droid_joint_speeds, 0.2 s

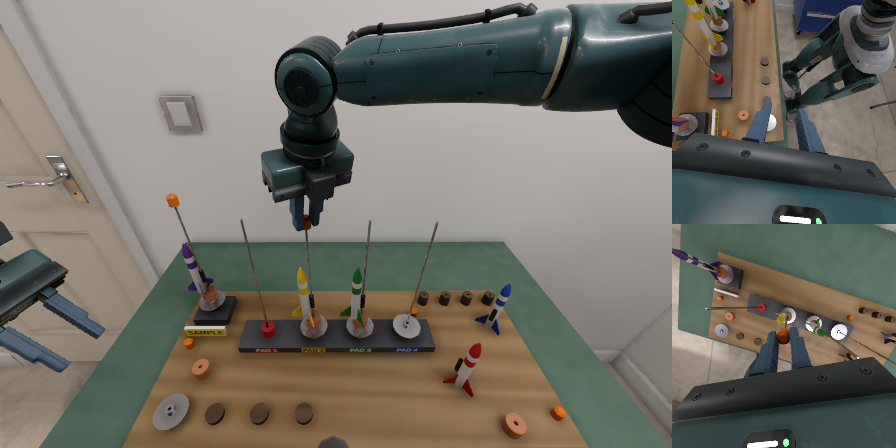R joints 120 9 -104 87 111 -75 -136, 469 43 339, 21 11 -97, 49 -87 0, 17. L joints 91 92 -91 111 135 -88 92, 311 323 257, -18 -68 -71, -97 26 0, 34. Torso joints 411. Base. Head 0 35. Camera 117 -1 576, 82 -1 -57, -1 -100 0

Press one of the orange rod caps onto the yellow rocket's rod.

[0.03, -0.03, 0.00, -0.02, 0.00, -0.06, 0.00, 1.00, 0.00, 0.01, 0.00, 0.01, 0.00, 0.00, 0.00, 0.69, 0.002, 0.000, 0.000, 0.00, 0.00, 0.00]
